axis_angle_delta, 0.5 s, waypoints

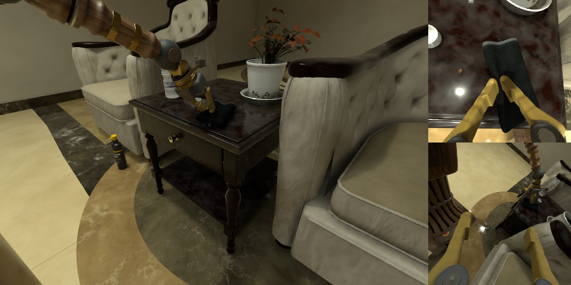R 458 -30 821, -25 77 -58, 88 43 19, 100. L 584 495 582, 57 -11 -81, 32 -88 34, 5. Camera 150 62 806, 63 60 -50, 68 -73 -1

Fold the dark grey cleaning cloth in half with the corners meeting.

right position: 0.0 0.0 0.0; rotation: 0.34 -0.79 -0.52 0.1
left position: 0.2 -0.5 0.7; gripper: 0.0
